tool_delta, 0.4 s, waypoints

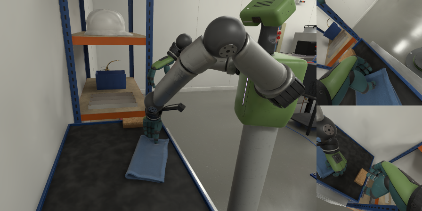R 10 249 925, -5 100 0, -97 -5 -24, 31, tips 15 24 124, 21 70 125, 4 69 125, -13 70 122, -28 72 109. L 2 449 782, 0 100 -6, 6 -6 -100, 30, tips 15 -23 124, 21 -70 125, 4 -67 125, -13 -68 122, -28 -70 109. Camera 464, 1 35 93, 100 -3 0

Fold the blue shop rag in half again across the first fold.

R500501500500500500501t500500500i500500500r500500500l500500500 L500507504500500500488t500493500i500505500m500507500r500508500l500508500
